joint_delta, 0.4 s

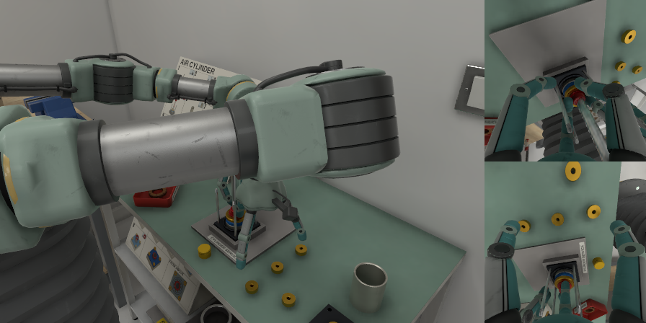R joints 97 37 -118 105 -113 77 89, 481 -201 75, 0 0 -100, -72 70 0, 142, tips 0 -82 147, 71 41 147, -75 43 145. L joints 79 -4 -91 44 -109 98 -62, 547 -80 71, -23 -21 -95, 22 -96 16, 34, tips 0 25 146, 21 -13 147, -24 -8 146. Torso joints 388. Base. Camera 81 -571 566, 60 63 -50, 71 -70 -3

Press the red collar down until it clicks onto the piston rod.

R505506499506500503499500t500501500i500500500m503498502 L496504519500476514494499t500500501i500500500m502495501 T497 B500500500
